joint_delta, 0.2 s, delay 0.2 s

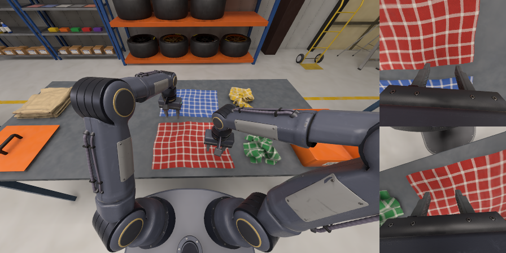R joints -31 11 -4 123 -21 57 50, 321 -116 933, 0 0 -100, 17 99 0, 53. L joints -30 42 -21 77 -6 67 7, 533 98 933, 0 0 -100, 17 99 0, 52. Torso joints 453. Base. Head 0 52. Camera 48 0 1459, 61 0 -79, 0 -100 0

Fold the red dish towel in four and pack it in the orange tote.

R463564534523494436518500 L475579496445526487607500 B500500500
